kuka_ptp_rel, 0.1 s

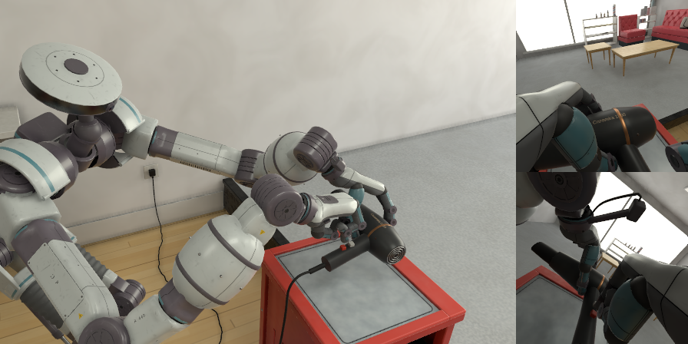R joints 101 28 -33 94 61 -73 1, 897 -72 1051, 29 25 -93, 69 61 38, 0, tips 30 54 100, 26 60 154, 8 55 93. L joints 107 16 -45 86 25 -101 87, 952 37 1016, 28 -32 -90, -75 -66 0, 73, tips 21 -11 153, 30 -106 155, 6 -104 154. Torso joints 278. Camera 962 -972 1712, -26 83 -49, 95 31 3

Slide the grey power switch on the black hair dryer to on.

R: PTP_REL {A1 -0.15, A2 -0.12, A3 -0.09, A4 -0.14, A5 -0.17, A6 0.23, A7 -0.10}
L: GRIP(58.9)
